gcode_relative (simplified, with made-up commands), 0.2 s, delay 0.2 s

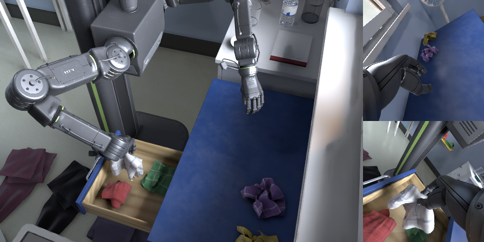R 145 -380 162, 0 -1 -100, -28 96 -1, 0, tips 14 34 104, 18 45 106, 4 43 105, -10 38 102, -24 40 92. L 527 -129 276, 3 -4 -100, -53 85 -5, 29, tips 13 -19 104, 18 -60 105, 3 -61 105, -11 -60 102, -24 -62 92. Base. Camera 606 -992 1217, -23 60 -77, 95 32 -3

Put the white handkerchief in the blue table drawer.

T1 G91 G1 X-0.4 Y-0.2 Z-1.4
